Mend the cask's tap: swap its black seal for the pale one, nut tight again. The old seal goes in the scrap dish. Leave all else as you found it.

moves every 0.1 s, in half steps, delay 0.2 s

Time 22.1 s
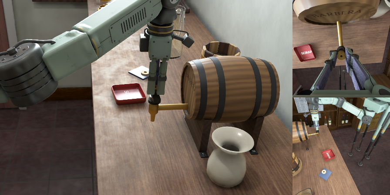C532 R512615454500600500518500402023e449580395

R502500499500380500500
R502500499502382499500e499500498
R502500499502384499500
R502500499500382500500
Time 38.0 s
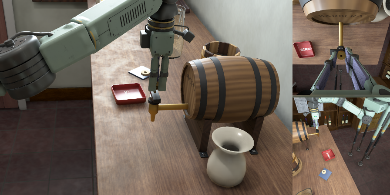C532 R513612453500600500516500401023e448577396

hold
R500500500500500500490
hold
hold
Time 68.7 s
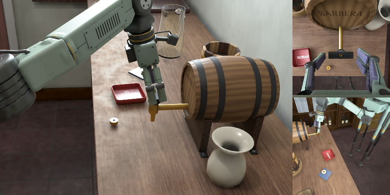C532 R512618453526597504517500401088e442580381

hold
hold
hold
hold
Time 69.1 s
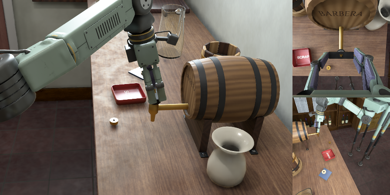C532 R511618453526597504517500401071e442580381

R500502500500500500495
R500494500
R500482500
R502470499
R500466500
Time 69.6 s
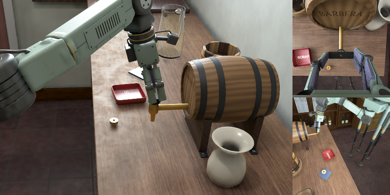C532 R512617453526597504517500401071e442580381

R497470497
R492478492
R479488476
R461496454
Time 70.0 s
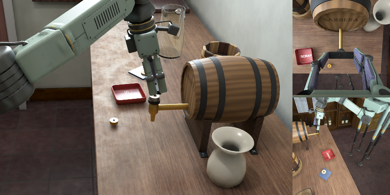C532 R511611453526597504517500401071e441577382

R446512436e457516429
R443534433
R447562438
R457584451
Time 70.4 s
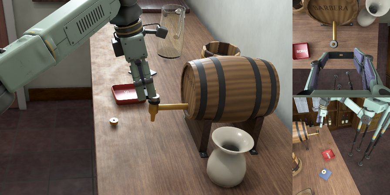C532 R503612443527596504517500401071e435577373

R466600460
R469606463
R473604468
R479600476
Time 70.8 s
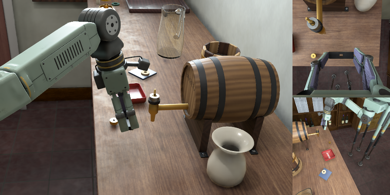C532 R494630433526596504517500401071e427586360

R488582488
R494560496
R497538499
R500524500
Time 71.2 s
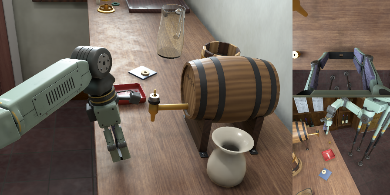C532 R490649429526597504517500401071e422596353

R500516500
hold
hold
R500502500500500500513
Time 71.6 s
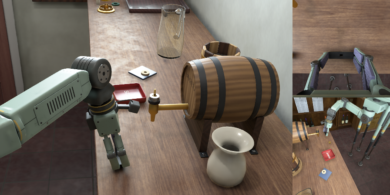C532 R490653429526596505517500401071e422599353

hold
hold
hold
hold
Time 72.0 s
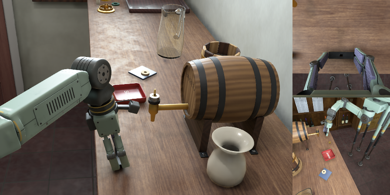C532 R490653429526596505517500401078e422599352

hold
R500496500
R500486500
R500472500500500500460
R501448508500500500460
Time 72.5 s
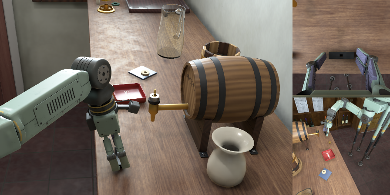C532 R490653429526596505517500401084e422599353

R503426518500500500460
R508414538500500500462
R510410554
R510410565
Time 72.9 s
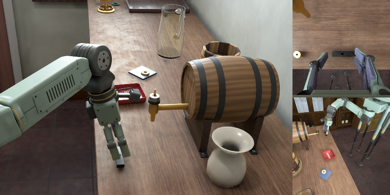C532 R491644431526596505517500401072e423594354

R512416564e540454557
R522426560e540464559
R533440556
R547468539
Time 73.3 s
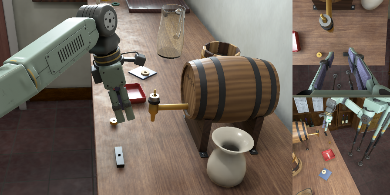C532 R493625443526597504516500401041e430584364

R559492527
R564510516
R555516511
R542514506
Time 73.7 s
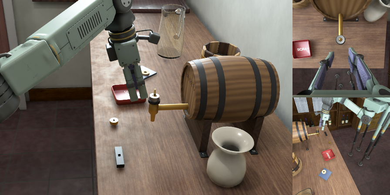C532 R502617451525597504516500401041e438580375

R528512503
R513508501
hold
hold
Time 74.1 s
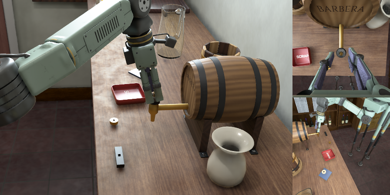C532 R511620453525597505517500401041e442582380

hold
R500500500500500500480
hold
hold
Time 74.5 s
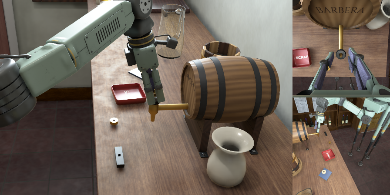C532 R511620453526597505517500401041e442582380

hold
hold
hold
hold
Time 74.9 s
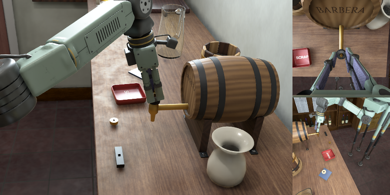C532 R511620453526597505517500401025e442582380

R499500498500500500495
R499496498
R499482498
R500464500
R500454500
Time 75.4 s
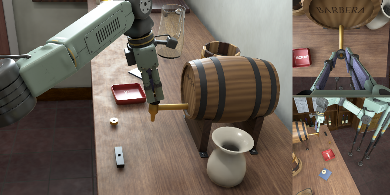C532 R511620453526597505517501401024e442582380

R498454501
R494466501
R486478497
R465492495
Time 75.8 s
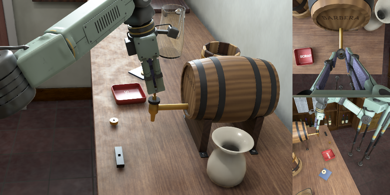C532 R511612453526597505517500401024e442578382

R442498492
R421506488
R412516488
R419542489
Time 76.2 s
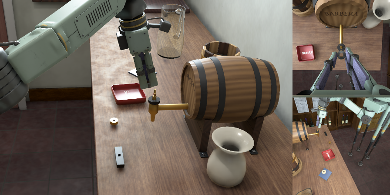C532 R504610452526596505517500401024e439576378

R440566491
R463588494
R484598498e505546481
R496602500e509548485
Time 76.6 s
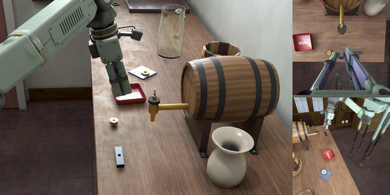C532 R489617450526596505517500401024e432578369

R498602501e511548489
R500590500e507540491
R500578500e506536493
R499554498e503524497
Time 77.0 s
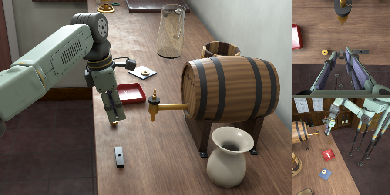C532 R487638450525597504516500401024e433588365

R499536498e503520497
R500522500
R500518500
R500510500
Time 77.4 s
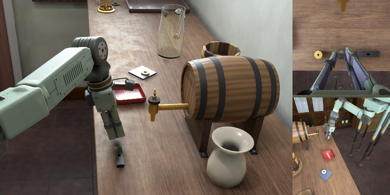C532 R487650450526597505517500401024e434593364

hold
R500500500
hold
R500500500500500500513
hold
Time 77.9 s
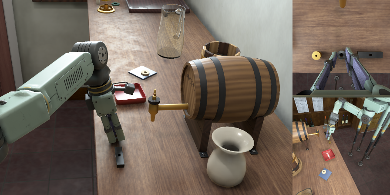C532 R487653450526597505517500401024e434595364

hold
hold
R500498500
R500488500
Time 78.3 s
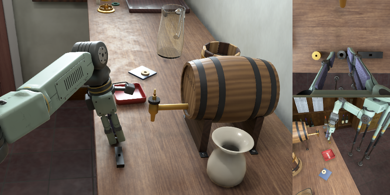C532 R487653450526597505517500401037e434595364

R500472500500500500510
R504444500499500498500
R509418501
R519400503500500496500
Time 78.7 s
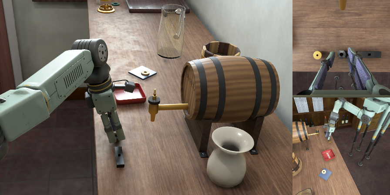C532 R487650450526597505517500401038e434594364

R528398503501500493500
R538406503501500491500
R546418506501500493500
R556454509500500496500
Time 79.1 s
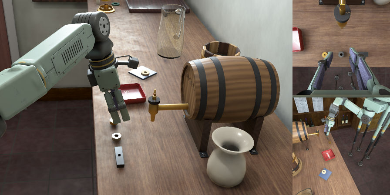C532 R490632450529596505517500401047e433585367

R566484511
R566508511
R559514510
R543514508
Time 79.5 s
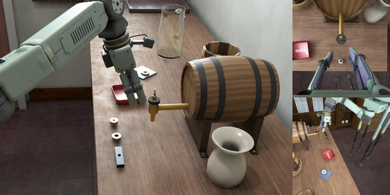C532 R501620452532595505517500401047e436581372

R529512503
R513508501
R504504500
hold
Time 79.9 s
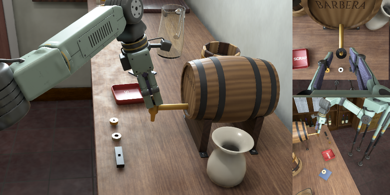C532 R511623453532595505517500401047e441582377

hold
R500500500500500500460
R500500500500500500460
R500500500500500500460
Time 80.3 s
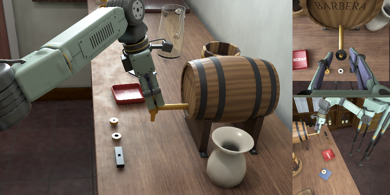C532 R511623453532595505517500401047e441583377

R500500500500500500460
hold
hold
hold
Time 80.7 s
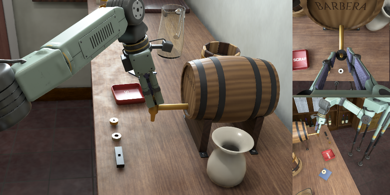C532 R511623453532595505517500401031e441583377

hold
hold
hold
R499496498
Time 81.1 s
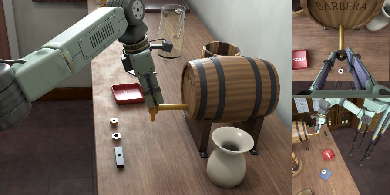C532 R511623454532595505517500401030e441583377

R499490498
R499482498
R499472498
R499460498
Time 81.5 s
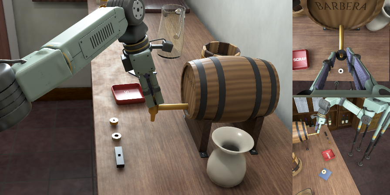C532 R511623454532595505517500401030e441583377

R500452500
R500452500
R497442499
R496448500
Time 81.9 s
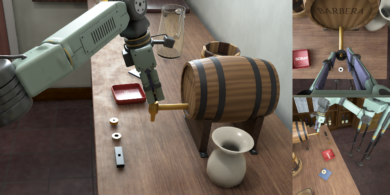C532 R511620453531595505517500401030e441581378

R497456499
R496480500
R503510501
R503512501
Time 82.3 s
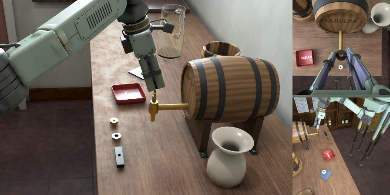C532 R511611453532594505517500401030e440577379

hold
hold
hold
R491500510
R480498524
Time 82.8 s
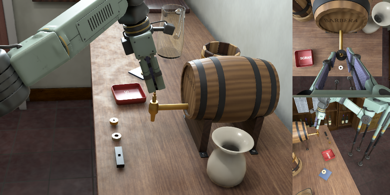C532 R511612453532595505517500401030e440577380

R461496545499498498500
R444496563500494500500e517510519
R435498576502482499500e527528523
R437504581502472499500e526528526
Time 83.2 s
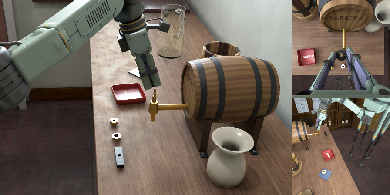C532 R507612458532594505517500401030e440576381

R451522584499470498500e524518531
R464542589500470500500
R481558593500474500500
R492566593502478499500
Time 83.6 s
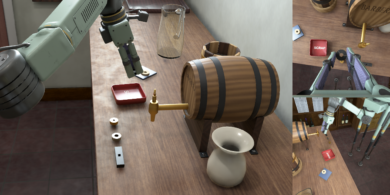C532 R495613474532594511533499405030e445581386

R498570592502480499500
R501574589502482499500
R503576577502486499500
R502572560502490499500
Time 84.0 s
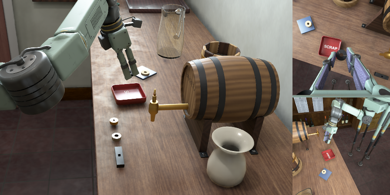C532 R492626494530594516548499412030e452586398

R501560539502494499500
R503542516
R501520502
R499506498500500500500
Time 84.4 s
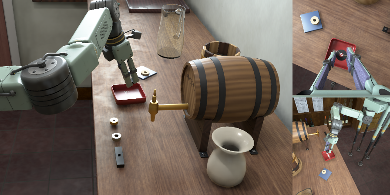C532 R492640507529594519555500416030e457593407

hold
hold
R500510500
R500520500
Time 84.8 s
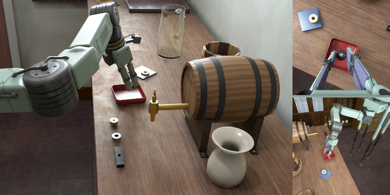C532 R492643507529594519555500417030e457594407

R500530500
R500532500
R500528500
R500520500
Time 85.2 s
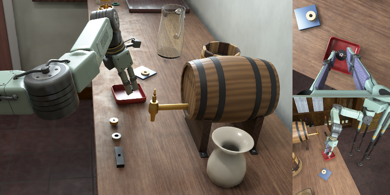C532 R493648507529594519555500417030e457596407

R500510500
hold
hold
hold
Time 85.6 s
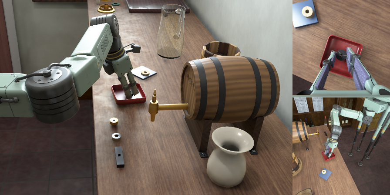C532 R492651507529594519555500417030e457598407

R500500500500500500514
hold
hold
hold
hold
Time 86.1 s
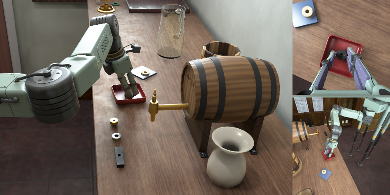C532 R492651507529594519555500417037e457598407

hold
R500494500500500500507
R500484500
R500464500
R501444502
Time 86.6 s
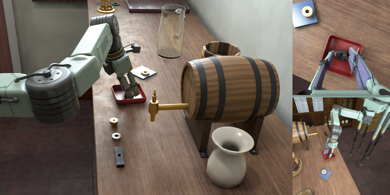C532 R492651507529594519555500417044e457598407

R505436511499502503500
R510444528499508503500
R518466551498516505500
R524488572497522508500
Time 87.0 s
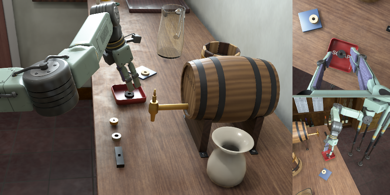C532 R493641508529594519555500416051e457593408

R531502587496526511500
R533506592496528511500
R533506597495530509500
R533506597497530508500
